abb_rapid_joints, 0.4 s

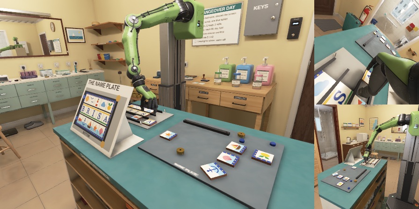R joints -58 67 73 18 58, 167 -576 58, -7 -9 -99, 99 13 -8, 42, tips 15 8 124, 15 86 125, 6 43 74, -10 40 66. Torso joints 933. Base. Camera 770 -1143 367, -65 69 -32, 73 68 -3
MoveAbsJ [-57.5,67.2,72.6,17.9,57.9], vmax, fine, tool0;
g_MoveTo 41.7;
Set_thumb [15.0,7.6,124.0];
Set_index [15.0,85.5,125.4];
Set_middle [6.4,43.0,73.7];
Set_ring [-9.8,40.1,65.8];
Set_torso [932.5];
Set_base [0.0,0.0,0.0];

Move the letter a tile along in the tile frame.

MoveAbsJ [-55.3,68.4,73.6,7.1,56.0], vmax, fine, tool0;
g_MoveTo 41.5;
Set_thumb [15.0,7.5,124.0];
Set_index [14.9,85.6,125.3];
Set_middle [6.4,43.3,73.5];
Set_ring [-9.8,40.1,65.4];
